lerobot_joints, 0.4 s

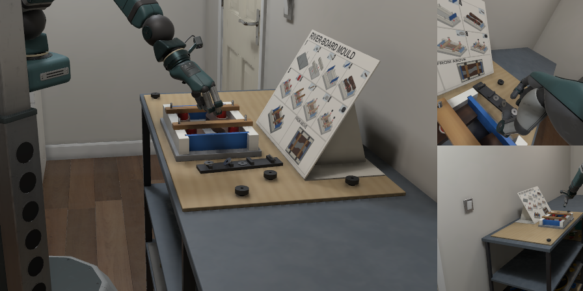R joints 99 43 85 7 27, -24 -703 988, 24 -22 -94, -51 -86 7, 17, tips 17 24 106, 17 69 107, 6 44 74. Torso joints 655. Base. Camera -1198 -1437 1405, 80 49 -34, 52 -85 2
{"j1.pos": 99.1, "j2.pos": 42.8, "j3.pos": 85.2, "j4.pos": 7.3, "j5.pos": 27.3, "grip.pos": 18, "thumb_x.pos": 16.9, "thumb_y.pos": 24.1, "thumb_z.pos": 106.2, "index_x.pos": 17.0, "index_y.pos": 69.4, "index_z.pos": 107.5, "middle_x.pos": 6.2, "middle_y.pos": 43.5, "middle_z.pos": 74.3, "t1.pos": 654.6, "forward.pos": 0.0, "left.pos": 0.0, "turn_left.pos": 0.0}

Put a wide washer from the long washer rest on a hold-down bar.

{"j1.pos": 101.0, "j2.pos": 48.0, "j3.pos": 73.4, "j4.pos": 17.8, "j5.pos": 13.7, "grip.pos": 17, "thumb_x.pos": 16.8, "thumb_y.pos": 23.9, "thumb_z.pos": 106.1, "index_x.pos": 17.0, "index_y.pos": 68.1, "index_z.pos": 107.5, "middle_x.pos": 6.1, "middle_y.pos": 43.5, "middle_z.pos": 74.4, "t1.pos": 654.6, "forward.pos": -0.1, "left.pos": 0.0, "turn_left.pos": 0.0}
